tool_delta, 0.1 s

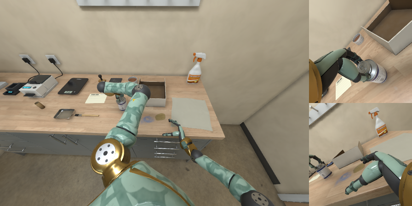R 72 540 281, -88 26 41, 42 0 91, 81, tips 13 -10 103, 18 89 104, 3 90 105. L -231 498 472, 0 100 0, 1 0 -100, 37, tips 15 -14 105, 18 -65 105, 3 -64 104. Camera 602, 0 76 65, 100 0 0

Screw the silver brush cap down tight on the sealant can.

R500501501500500500500i500500500 L500499500499500501485t495482496i500513498m500504500
